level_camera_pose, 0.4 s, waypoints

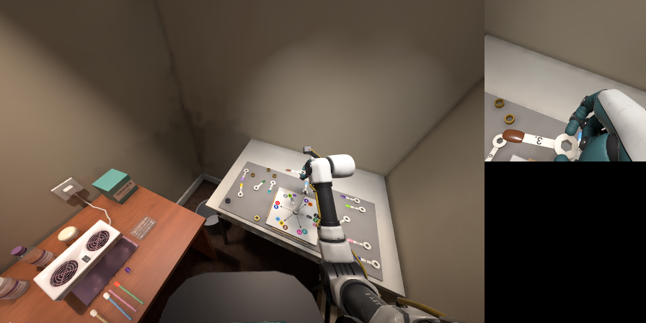R 265 556 466, -36 92 12, 45 6 89, 13, tips 17 27 107, 18 65 108, 6 45 65, -10 42 58, -22 41 53. Base. Camera 1516, 0 72 70, 100 0 0
R566639367464592512545506589013t500500500i500500500m500500500r500500500l500500500 B500500500

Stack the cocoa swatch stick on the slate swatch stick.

R564629352460591495500505600009t500502498i500497499m500499500
